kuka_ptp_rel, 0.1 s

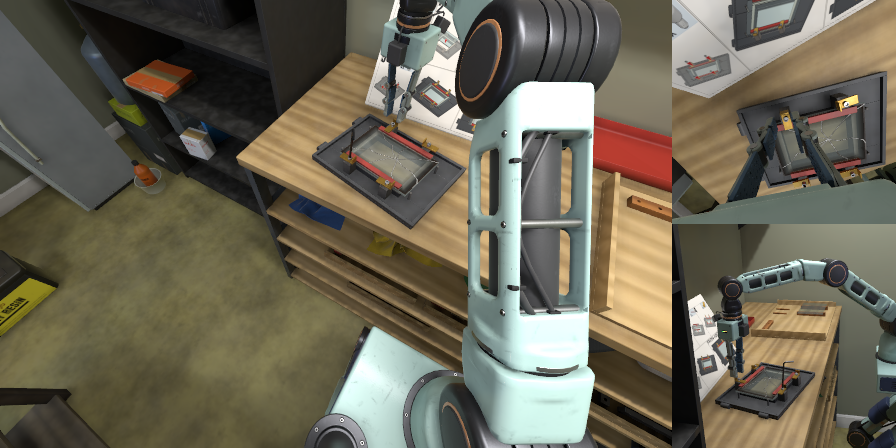R joints -31 48 4 50 -3 82 47, 569 344 969, 0 -1 -100, -22 -98 1, 27. Torso joints 271. Base. Head 30 58. Camera -20 170 1392, 46 27 -85, 51 -86 0

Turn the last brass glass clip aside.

PTP_REL {A1 -0.04, A2 -0.02, A3 -0.03, A4 -0.03, A5 -0.01, A6 0.10, A7 0.18}
